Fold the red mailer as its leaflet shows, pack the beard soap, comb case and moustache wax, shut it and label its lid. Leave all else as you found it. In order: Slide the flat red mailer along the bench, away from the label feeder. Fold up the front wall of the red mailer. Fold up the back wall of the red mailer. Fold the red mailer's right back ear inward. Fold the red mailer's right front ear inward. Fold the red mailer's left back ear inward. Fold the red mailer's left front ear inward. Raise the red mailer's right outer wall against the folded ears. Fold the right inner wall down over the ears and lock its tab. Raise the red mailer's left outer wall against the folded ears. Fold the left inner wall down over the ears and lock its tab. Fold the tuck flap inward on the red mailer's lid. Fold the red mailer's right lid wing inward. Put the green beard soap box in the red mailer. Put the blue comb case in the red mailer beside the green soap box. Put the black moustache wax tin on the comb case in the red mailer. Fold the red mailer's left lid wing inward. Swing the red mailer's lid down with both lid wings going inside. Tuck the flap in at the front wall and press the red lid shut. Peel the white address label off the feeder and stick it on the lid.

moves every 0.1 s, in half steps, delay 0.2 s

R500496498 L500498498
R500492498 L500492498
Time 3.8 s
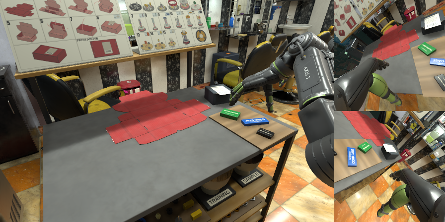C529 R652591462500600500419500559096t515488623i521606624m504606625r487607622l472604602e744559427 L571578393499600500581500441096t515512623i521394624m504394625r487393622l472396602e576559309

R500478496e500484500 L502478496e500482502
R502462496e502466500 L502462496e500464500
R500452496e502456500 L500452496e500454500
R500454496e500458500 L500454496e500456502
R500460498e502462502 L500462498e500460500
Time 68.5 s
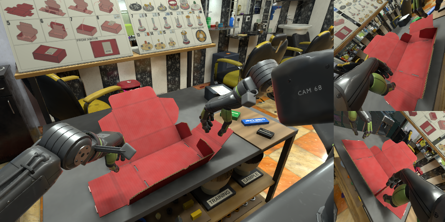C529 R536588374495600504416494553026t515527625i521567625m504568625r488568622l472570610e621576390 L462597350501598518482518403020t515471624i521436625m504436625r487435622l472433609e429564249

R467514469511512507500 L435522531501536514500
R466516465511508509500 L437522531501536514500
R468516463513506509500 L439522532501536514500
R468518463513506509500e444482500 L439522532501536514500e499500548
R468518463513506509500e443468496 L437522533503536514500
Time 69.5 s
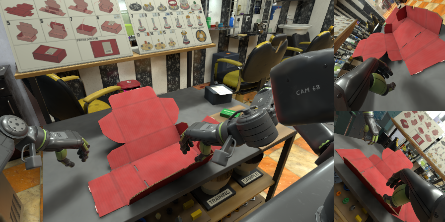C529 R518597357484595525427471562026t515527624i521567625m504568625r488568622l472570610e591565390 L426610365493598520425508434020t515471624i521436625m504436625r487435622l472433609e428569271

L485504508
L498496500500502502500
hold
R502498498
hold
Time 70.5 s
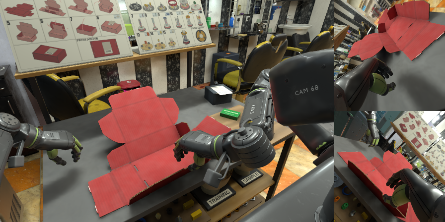C529 R513600352481593531430465562026t515527624i521567625m504568625r488568622l472570610e581558386 L416613370491597521414503448020t515471624i521436625m504436625r487435622l472433609e430571284

R502498500
hold
Lt501499500i500498500
Lt520492499i501482501m500491503r500497500
Lt542473489i503453495m500471505r499484503l498493500
Lt549456473i504437482m500438496r497455499l493477498
Lt531444459i504444475m501429482r496432482l489458488
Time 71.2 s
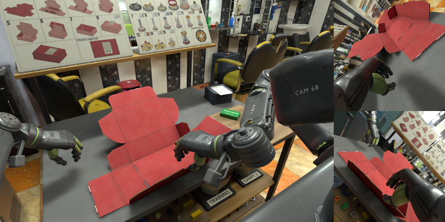C529 R513600352481593531430465562026t515527624i521567625m504568625r488568622l472570610e581558387 L417613370491597521414503448021t519469625i521431626m504435626r487435622l472433609e430571284

Lt500446457i503465476m501446477r496438473l489457481
Lt488465472l494468479
Lt489485488i501493493m500490491l499484486
Lt494496499m500493493l500493492
R502504500502500502500t500505500i500496500m500495500r500494500l500495500 L504500500r500499499l500497497
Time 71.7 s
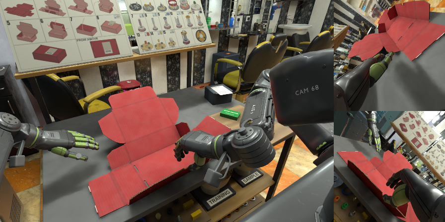C529 R513600352481593531430465562026t515527624i521567625m504568625r488568622l472570610e581558387 L417613370491597521414503448028t562400576i526359600m504354609r483359601l460385593e430571284

R498526504506502503500e489494495 L504510502m500496496
R495544509508502503500t500505500i500495500m500495500r500494500l500494500e485492493 L506518501502500502500i500500499
R493550513506500503500t500505500i500495500m500494500r500494500l500494500e490510501 L506522503i500501500
R493548515t500505500i500495500r500494500l500494500e499526510 L506520503
R494546519500498502500t500505500i500495500m500494500r500494500l501494500e503530508 L509520505
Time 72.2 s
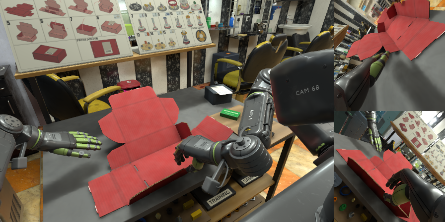C529 R512605354479592535431461562017t515531624i521563625m504563626r488562622l472565610e579558386 L417616371490597522414503448030t556396574i527356597m504347602r482355598l460377585e430572283

R494538517t500505500i500495500m500494500r500494499l501494500 L511518507i500499500
R497522508t500505500i500495500m500494500r500494499l500494500 L513516509
Rt500500499i500495500m500494500r500496500 L515514511
Rt500502499m500498499r500497500l500496500 L515514511i500500499
Rt501514495i499493497m500497498r500497500 L517512512i500499498
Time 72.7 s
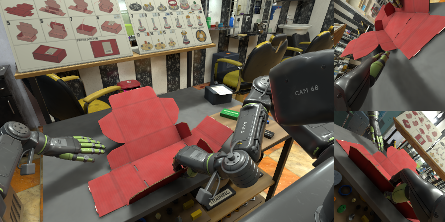C529 R510616358478591535431460561003t515537625i521556626m504554626r488553621l472555610e579564387 L419622373490597522414503448030t556396574i527356596m504346602r482355598l460377585e430574284

Rt503526489i499489494m500496496r500498500 L517510512
R502498502496502498500t504532485i499485492m500494496 L515510511i500499498
R499498506485504491500t503529486 L511504505
R495500511474508487500t503526487i498483492
R493500513470508485500
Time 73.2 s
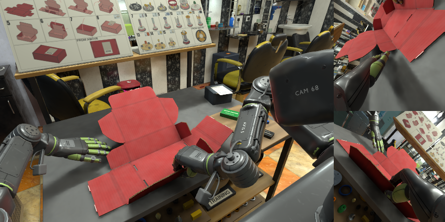C529 R510616358479592534432461562000t516541623i521555625m504552624r487549622l472551610e579564388 L422626376490597522414503448029t556396574i527358599m504346602r482355598l460377585e431576286

R493500513470508483500m501492496r501496498
R495502515470508483500
R496506517470508485500e512502503
R496508517470510485500e506504501
R495508515472508485500
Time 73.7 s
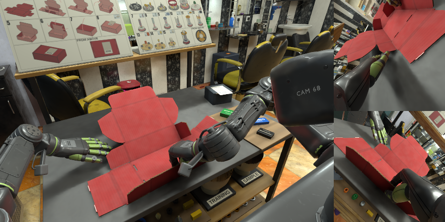C529 R508616360495599511433489573000t515541623i517554624m505552624r488549622l472551610e584565389 L423626376490597522414503448029t556396574i527359600m504346602r482355598l460377585e431576286

hold
R502508502496502496500t503528487i503486494m500493497 L502498500
hold
R504508500500502500500
R502508500i498488495
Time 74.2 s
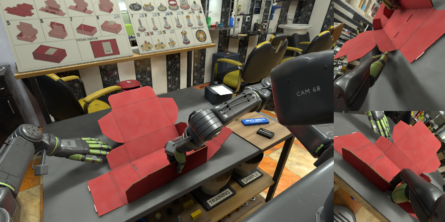C529 R507616362504600493436508576000t515540624i518553624m505551624r488549621l472551610e585566389 L423626376490597522414503449029t556396574i527359600m504346602r482355598l460377585e431576286

L505498491
L522496464498500498500
L536494444493500495500e483490437
L544492441485498488500e488488457
L549490449478494482500e493490473
